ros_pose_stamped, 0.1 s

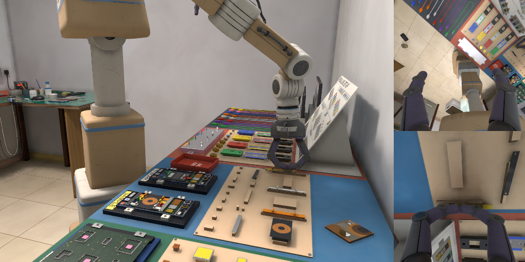R 411 -409 813, 4 -8 -100, -65 76 -9, 0, tips 0 -8 130, 0 7 130. L 397 99 1287, 0 0 -100, 0 -100 0, 126, tips 0 75 146, 0 -74 147. Base. Camera -168 -1044 1145, 41 88 -26, 91 -42 0
right_pose: {position: {x: 0.4108, y: -0.4090, z: 0.8134}, orientation: {x: -0.346, y: 0.937, z: -0.046, w: 0.002}}
right_gripper: {position: 0.0000}
right_thumb: {thumb_x: 0.0000, thumb_y: -0.0078, thumb_z: 0.1297}
right_index: {index_x: 0.0000, index_y: 0.0072, index_z: 0.1303}
left_pose: {position: {x: 0.3969, y: 0.0993, z: 1.2869}, orientation: {x: -1.000, y: 0.000, z: 0.001, w: 0.001}}
left_gripper: {position: 0.1261}
left_thumb: {thumb_x: 0.0000, thumb_y: 0.0746, thumb_z: 0.1460}
left_index: {index_x: 0.0000, index_y: -0.0740, index_z: 0.1466}
base: {forward: 0.0000, left: 0.0000, turn_left: 0.000}

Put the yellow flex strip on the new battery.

right_pose: {position: {x: 0.4109, y: -0.4092, z: 0.8199}, orientation: {x: -0.346, y: 0.937, z: -0.046, w: 0.002}}
right_thumb: {thumb_x: 0.0000, thumb_y: -0.0050, thumb_z: 0.1282}
right_index: {index_x: 0.0000, index_y: 0.0030, index_z: 0.1278}
left_pose: {position: {x: 0.3971, y: 0.0996, z: 1.2869}, orientation: {x: -1.000, y: 0.000, z: 0.000, w: 0.000}}
base: {forward: 0.0001, left: 0.0000, turn_left: 0.000}
